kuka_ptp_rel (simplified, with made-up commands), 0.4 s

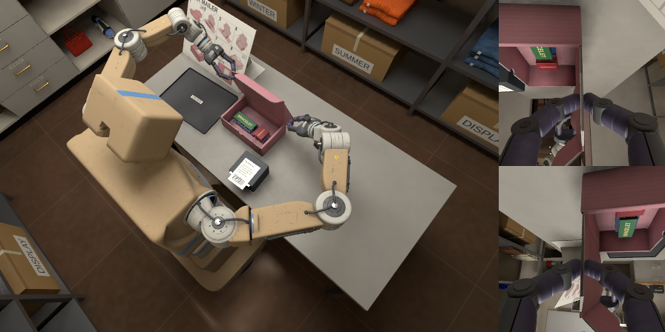R joints 90 45 -88 86 -44 24 -23, 514 -140 171, 21 76 -61, -97 26 -1, 0, tips 0 -6 145, 0 7 146. L joints 94 39 -92 61 -58 46 -49, 525 196 171, 8 -79 -61, 100 10 0, 0, tips 0 7 145, 0 -6 146. Torso joints 458. Base. Camera 15 -493 1125, 24 34 -91, 68 -73 -9

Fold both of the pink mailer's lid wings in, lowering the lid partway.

R: PTP_REL {A1 -3.77, A2 5.47, A3 4.07, A4 21.58, A5 2.32, A6 -27.57, A7 21.23}
R: GRIP(0.6)
L: PTP_REL {A1 -12.22, A2 16.00, A3 15.32, A4 37.12, A5 10.72, A6 -33.47, A7 31.91}
